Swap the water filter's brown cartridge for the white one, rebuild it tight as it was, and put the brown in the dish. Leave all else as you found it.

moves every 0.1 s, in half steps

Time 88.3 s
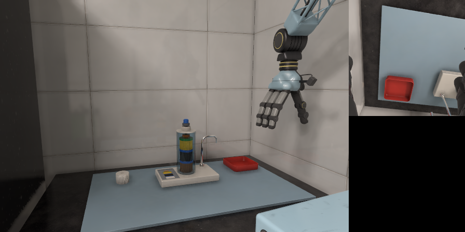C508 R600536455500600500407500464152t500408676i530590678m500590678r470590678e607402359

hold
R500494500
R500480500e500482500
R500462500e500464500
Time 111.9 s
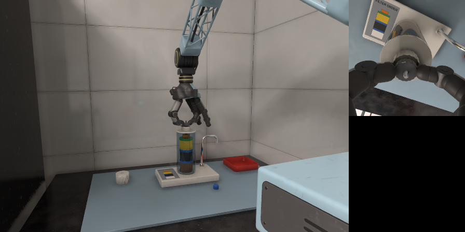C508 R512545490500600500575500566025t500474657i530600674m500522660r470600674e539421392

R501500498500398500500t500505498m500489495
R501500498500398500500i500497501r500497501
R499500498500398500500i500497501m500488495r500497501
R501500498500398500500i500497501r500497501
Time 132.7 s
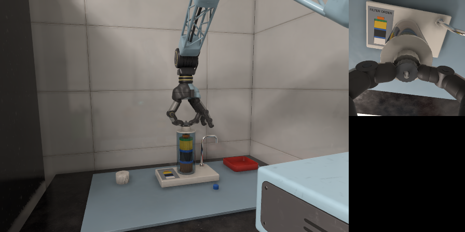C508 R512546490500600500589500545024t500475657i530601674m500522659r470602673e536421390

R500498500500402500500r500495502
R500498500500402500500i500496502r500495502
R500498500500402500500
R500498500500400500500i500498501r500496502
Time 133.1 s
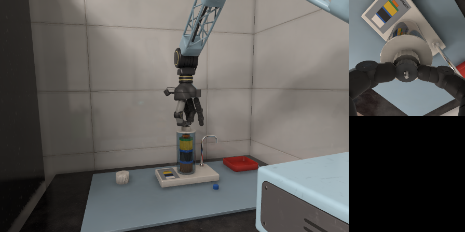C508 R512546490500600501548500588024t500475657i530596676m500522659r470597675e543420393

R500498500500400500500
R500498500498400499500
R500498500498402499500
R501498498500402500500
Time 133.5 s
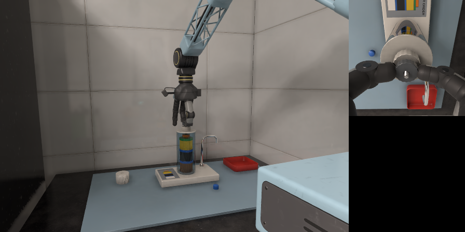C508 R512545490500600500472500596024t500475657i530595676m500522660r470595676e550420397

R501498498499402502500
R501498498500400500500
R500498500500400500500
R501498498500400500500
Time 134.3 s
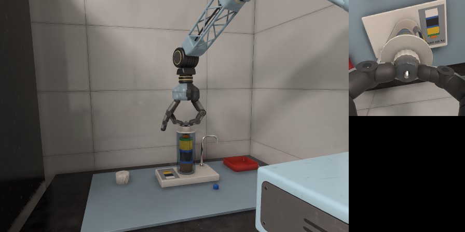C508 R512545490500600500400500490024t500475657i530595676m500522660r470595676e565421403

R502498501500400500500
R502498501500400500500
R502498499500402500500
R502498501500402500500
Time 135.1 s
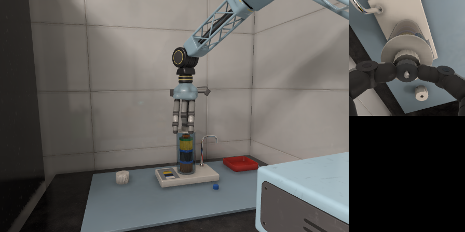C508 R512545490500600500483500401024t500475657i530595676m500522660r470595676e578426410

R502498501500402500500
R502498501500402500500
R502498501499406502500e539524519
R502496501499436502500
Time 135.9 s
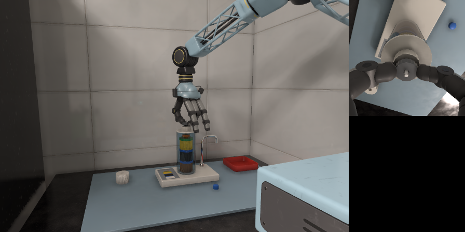C508 R512544490501600500560500420023t500475658i530595676m500522660r470595676e586431413

hold
hold
hold
Rt500505498m500492496
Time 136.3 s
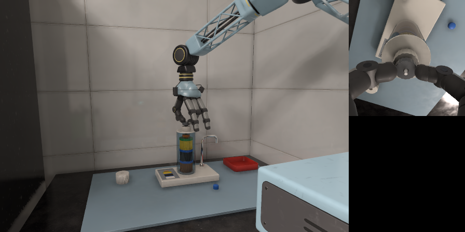C508 R512543490500600500560500420022t500475658i530595676m500521660r470595676e587430413

R498500499500502500500t500501500m500499500
Rt500499500m500501500
hold
R500500500t500498500m500501500
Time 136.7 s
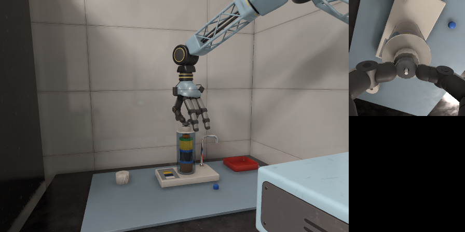C508 R512543490500600500559500419023t500475658i530595676m500522660r470595676e586430413

R500502500t500498500m500502500
R500508500t500495500m500505500
R500516500t500495500i500515492m500508500r500515492
R500514500500498500500i500519489r500517491
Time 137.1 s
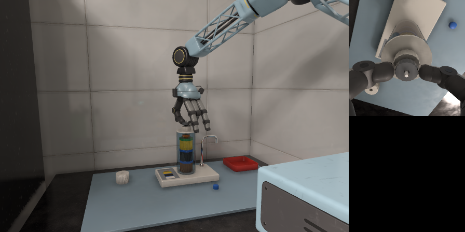C508 R512545490500600500559500419033t500471658i530602673m500527660r470601673e586431414

Ri500519488m500503500r500520487
Rt500499500i500516489r500516489
Ri500512491r500513490
Ri500508493r500509493
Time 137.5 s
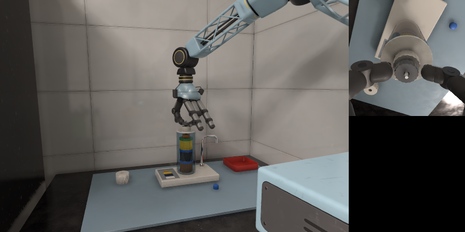C508 R512545490500600500560500420037t500469658i530622660m500529660r470622659e586431414

Ri500503497
R500498500499504502500i500505496r500503497
Ri500503497
R502500501500506500500i500505496
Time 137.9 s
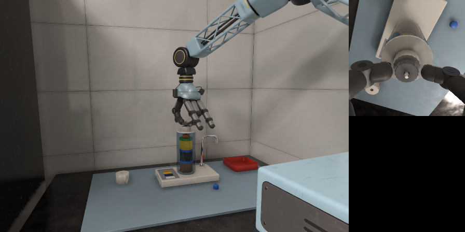C508 R512545490500600500558500419037t500469658i530623659m500529660r470622659e586431414

R500500500500514500500i500502498r500503497
R500500500500526500500
R500500500500548500500
R500500500500574500500
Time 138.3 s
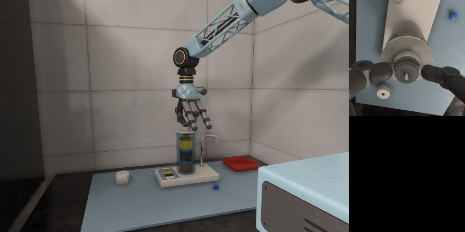C508 R512546490500600500536500407037t500469658i530625657m500529660r470622659e585430413

R498498499500592500500
R500498500500598500500
R501498498498600499500
R500500500500600500500
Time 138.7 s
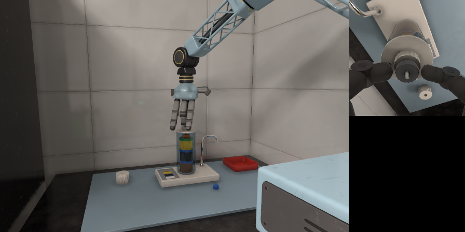C508 R512545490500600500469500405037t500469658i530625657m500529660r470622659e578426410

R500500500500598500500
R500500500500598500500
R500500500500598500500
R500500500500600500500
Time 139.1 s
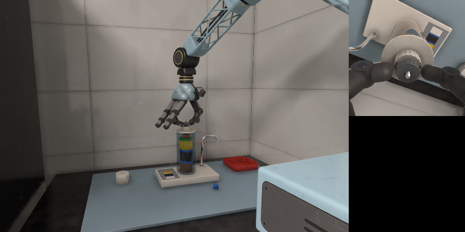C508 R512545490500600500420500440037t500469658i530625657m500529660r470622659e571423406

R501500498500598500500
R501498498500598500500
R500500500500598500500
R500500500500600500500
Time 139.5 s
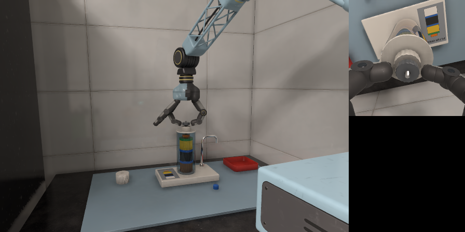C508 R512546490499600500401499513037t500469658i530625657m500529660r470622659e564421403

R500500500500600500500
R501498498500598500500
R500500500500598500500
R500500500500598500500
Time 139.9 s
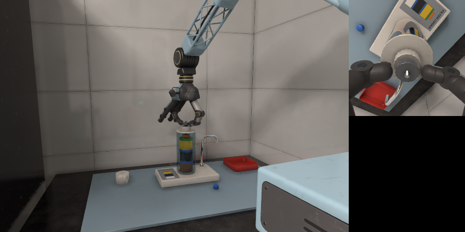C508 R512545490500600500426499567037t500469658i530625657m500529660r470622659e557419399

R500500500500598500500
R500500500500598500500
R500500500500600500500
R500500500500600500500
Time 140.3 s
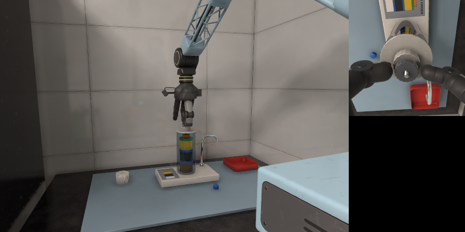C508 R512545490500600500495500600037t500469658i530625657m500529660r470622659e549419396

R500500500500598500500
R501500498500598500500
R500500500500598500500
R500500500498598499500
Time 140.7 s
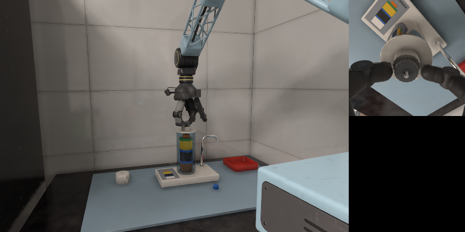C508 R512545490500600500553500585037t500469658i530625657m500529660r470622659e542420393

R500500500498598499500
R500500500501600498500
R500500500501600498500
R499500498500598500500
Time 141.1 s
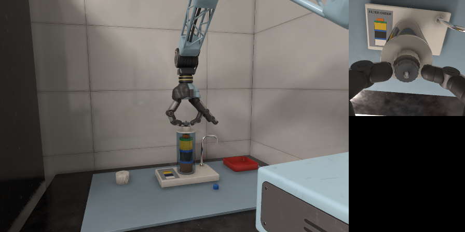C508 R512545490500600500595500531037t500469658i530625657m500529660r470622659e534422390

R500500500500598500500
R502500501500598500500
R500500500501598498500
R500502500501598498500
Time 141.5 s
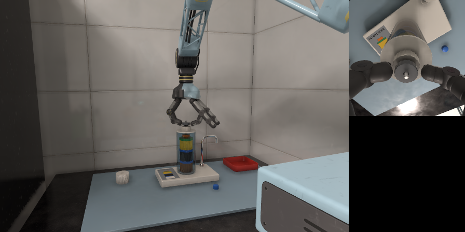C508 R512545490500600500590500456037t500469658i530625657m500529660r470622659e527424388

R500500500500600500500
R500498500500600500500
R500500500500598500500
R500502500500570500500
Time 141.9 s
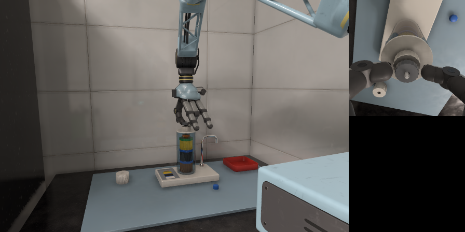C508 R512545490500600500548500412037t500469658i530625657m500529660r470622659e520428385

R500500500500534500500
hold
hold
hold
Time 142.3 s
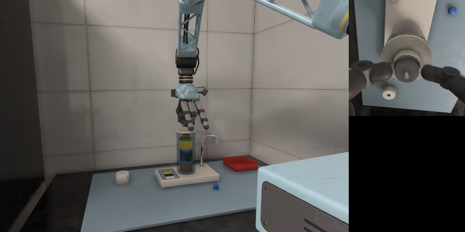C508 R511545490500600500534500406037t500469658i530625657m500529660r470622659e519429385

R502500501501496498500t500502500m500498500r500502498
Rt500505500m500495500
R500500500500494500500
R500500500500492500500t500504500m500495500r500503497
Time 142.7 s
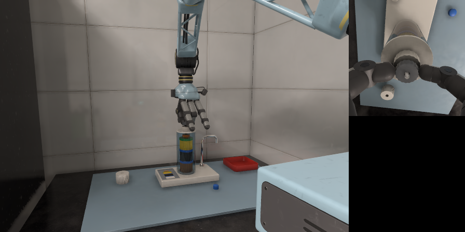C508 R512545490500600500537500407030t500473658i530625657m500526660r470621660e519429385

R500500500500480500500t500498500m500500501
R498500499500464500500t500501499i500497502m500495498r500502498
R500500500500438500500t500504497i500493506m500490495r500499501
R502498501500416500500t500508496i500493506m500486493r500495504
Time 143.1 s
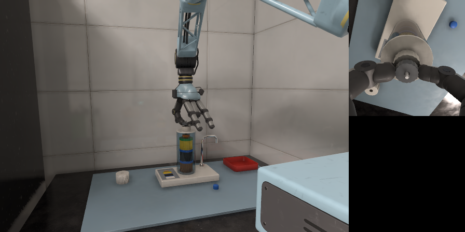C508 R511546490500600500558500419027t500473657i530622659m500524659r470620661e521427385

R502498501500404500500i500492506r500492506
R500498500500400500500t500508498i500492506m500487495r500492506
R500500500500400500500i500492506r500492506
R500498500499400502500i500492505r500492505
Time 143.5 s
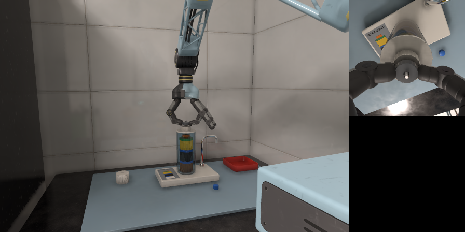C508 R512545490501600500597500474024t500475657i530613666m500522659r470612668e528424388

R500500500498402501500i500492505r500495503
R500498500500402500500i500492505
R500500500500402500500i500492505r500496502
R500498500500400500500i500492504r500495503
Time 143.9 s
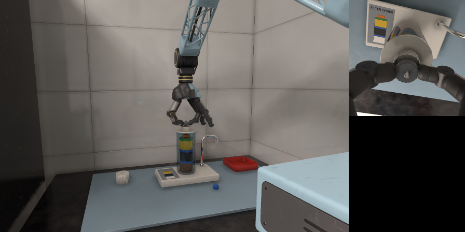C508 R512545490500600500587500549024t500475657i530602673m500522659r470605672e536421391

R502500501500400500500
R500500500500402500500t500507497i500495502m500486494r500496502
R501498498499402502500i500496502
R500498500499402502500
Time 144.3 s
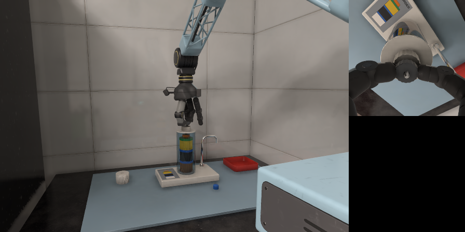C508 R512545490500600500535500594024t500475657i530596676m500522659r470600674e543420394

R500500500500400500500r500498501
R500500500500400500500
R500500500500400500500r500497501
R502500501498402499500
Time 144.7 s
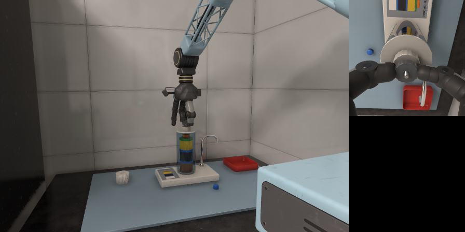C508 R512545490500600500475499597024t500475657i530594677m500522659r470598675e551419397

R502500499500402500500
R500500500500402500500r500498501
R501498498500402500500
R500498500500400500500
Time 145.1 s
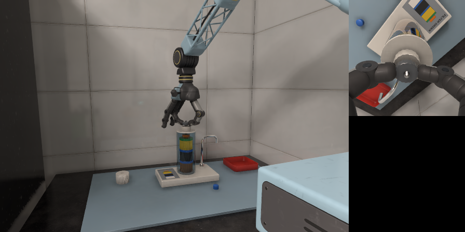C508 R512545490500600500419500559024t500475657i530594677m500522659r470595676e558420400

R502500501500400500500
R502500501500402500500
R502500499500402500500
R502500501500402500500
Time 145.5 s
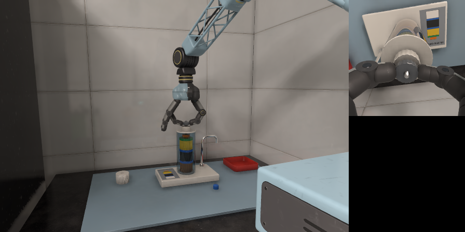C508 R512545490500600500400500494024t500475657i530594677m500522660r470595676e565421403

R502500501500400500500
R502500501500400500500
R502500501500402500500
R502500501498402499500
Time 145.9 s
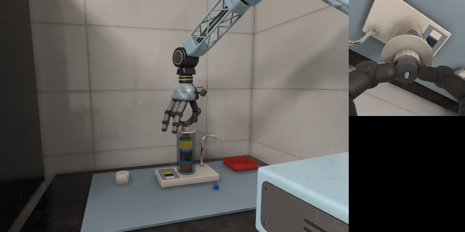C508 R512545490500600500434500425024t500475657i530594677m500522660r470595676e572423406

R502500501500402500500
R502500501500400500500
R502498501500400500500
R502500501500402500500
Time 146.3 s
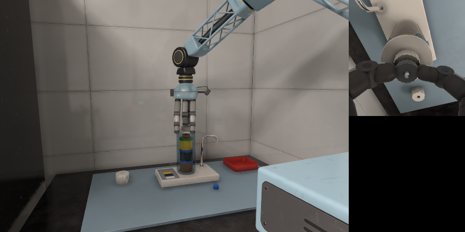C508 R512545490500600500497500400024t500475657i530594677m500522660r470595676e579427410

R502500501499402502500e540524521
R502500501500402500500
R502498501500412500500
R500496500500446500500
